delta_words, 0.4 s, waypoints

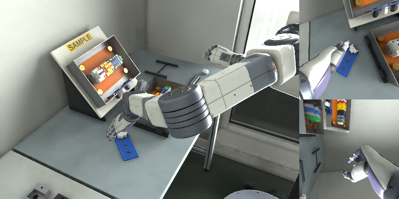R 272 646 1234, -33 37 87, -89 -43 -16, 17, tips 15 24 124, 15 69 126, 7 43 74, -10 41 66, -22 39 59. L -57 751 832, 40 89 20, 89 -32 -33, 29, tips 56 -104 74, 27 -144 96, 5 -153 102, -18 -145 98, -39 -120 88. Base. Camera 837, 0 59 81, 100 0 0

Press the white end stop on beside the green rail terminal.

R right 0 close 1t500500500i500500500m500500500l500500500 L left 67 up 6 away 39 tipaway 19 ccw 14 tipleft 13 open 1t500500500i500500500m500501501r500500501l499498496 B500500500
